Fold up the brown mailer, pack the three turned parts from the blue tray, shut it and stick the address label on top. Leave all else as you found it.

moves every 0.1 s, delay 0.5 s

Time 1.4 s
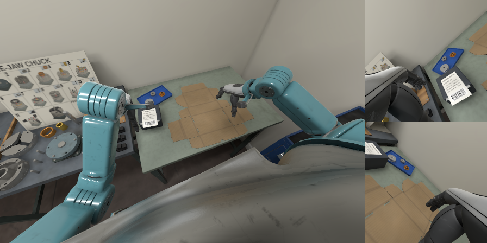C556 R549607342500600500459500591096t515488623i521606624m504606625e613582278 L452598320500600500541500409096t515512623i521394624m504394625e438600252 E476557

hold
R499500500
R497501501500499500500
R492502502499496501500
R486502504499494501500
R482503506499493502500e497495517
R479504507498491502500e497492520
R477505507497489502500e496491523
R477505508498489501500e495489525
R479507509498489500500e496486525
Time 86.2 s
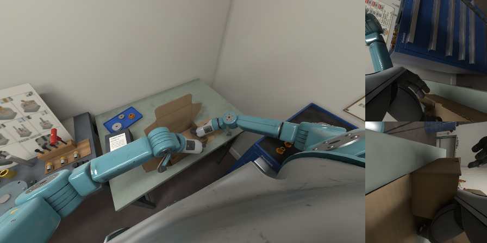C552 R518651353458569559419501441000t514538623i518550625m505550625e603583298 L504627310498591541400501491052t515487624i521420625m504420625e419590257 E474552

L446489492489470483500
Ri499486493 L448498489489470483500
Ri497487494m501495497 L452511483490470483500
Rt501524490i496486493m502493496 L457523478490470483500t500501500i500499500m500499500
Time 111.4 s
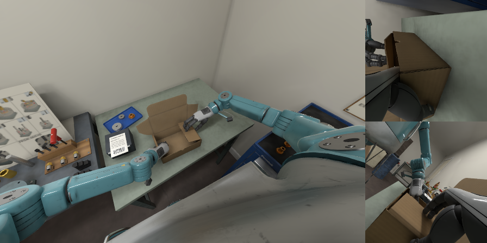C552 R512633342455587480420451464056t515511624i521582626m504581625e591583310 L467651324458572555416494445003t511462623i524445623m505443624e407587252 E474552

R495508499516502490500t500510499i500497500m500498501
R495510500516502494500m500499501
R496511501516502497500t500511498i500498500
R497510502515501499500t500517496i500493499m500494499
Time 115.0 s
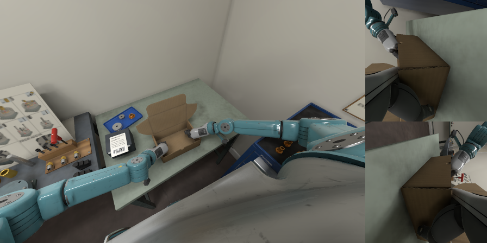C551 R513650349470573561408495460004t513538622i522555623m504557623e603580302 L467651325466574558414501448003t510464623i523447622m505445623e405587250 E474552

hold
hold
hold
hold
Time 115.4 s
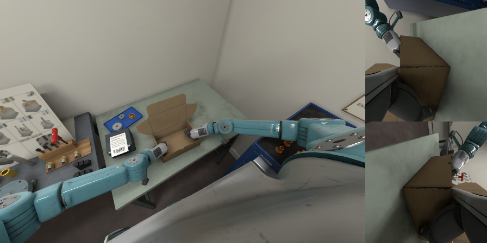C551 R513651350470574560408495461003t512538622i522555623m504558623e602580303 L467651325469574559414504450003t510465623i523448622m505446623e404588250 E474552

Rt504515495i499492497m501496499 L497511505500502501500t509468485i497512495m500505498
R499515499t501500500i500499500m500499500 L497509505499501502500t508470487i497510496m499504498
R499511499t500499500i500501500m500501500e497503500 L497508505500501502500t508472488i497510496
R499507500501499500500t501499500i500502501m500502500 Lt508473489i498510496m500504498
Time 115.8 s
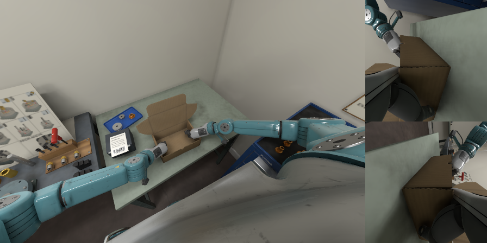C551 R513651350471574560408495461003t511539621i522555623m504558623e602580303 L467651325469575559414504450003t510465623i523448622m505446623e404587250 E474552

R500503500501500500500t501499500i501503501m500503500 Lt508474489
R500497499t501501499i501502500m500501500 Lt508475490i499510496m501504498
R503485493t501493501i501509501m500507501
R506472486t502493501i500508501m500504501 Li500509495m500504498
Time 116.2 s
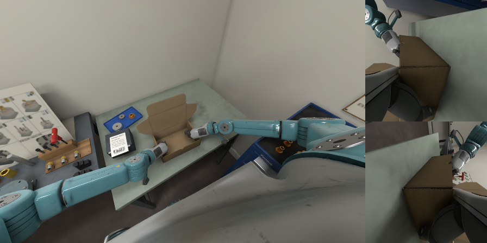C551 R513651349471575559408495461005t511536622i521555623m504558623e603579303 L467651325467575558414502449003t510464623i522447623m504445623e405587251 E474552

R508465481501500501500t503487502i499512502m500509502
R508465482t502494501i499505501m500504501 L498508501t508477491i500510496
R509466483t502492501i499507501m500508501
R508467484500499500500t501498500i500502500m500503500
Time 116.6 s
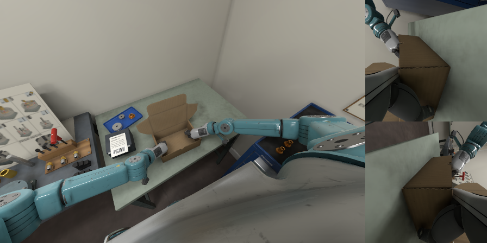C552 R514650348472575560408496462010t511535622i522558623m504561623e605577302 L467651325468575558414502450004t510464623i520446623m505444623e405586250 E474552

R505474493497496500500t501493500i500507500m500507500
R502483505495494500500m500505500
R503487515493493499500
R503485517491491499500t500494500i500505500m500505500
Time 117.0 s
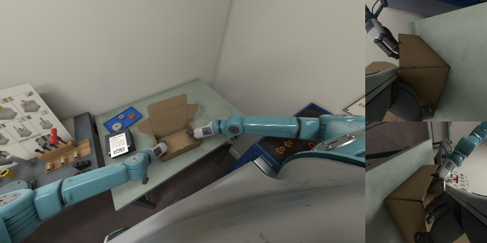C552 R517636341471574560408495462030t514524624i521569625m504569625e613569297 L467651325468574558414502450004t510463623i521445623m504444623e405587250 E474552

R502481518490488500500t500497501i500503500m500503500
R502477522487484501500t500494501i500506500m500506500
R503473527485482501500t500498500i500502500m500502500
R502471530484481500500t500493500i500507500m500507500
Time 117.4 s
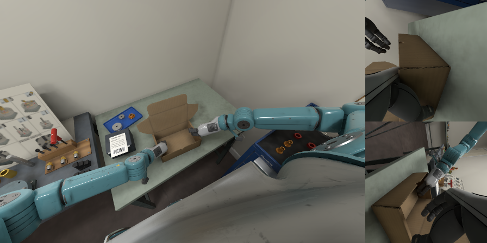C552 R519626339468577555410494457044t515518624i521576625m504576625e615559300 L467651325468574558413502450004t510464623i521446623m504444623e405587250 E474552

R500472531484481500500t500498500i500502500m500502500
R496474529484482499500t500493500i500507500m501507500
R492477527486484499500t500498500i500502500m501502500
R488481525488486498500t500493500i500507500m500507500
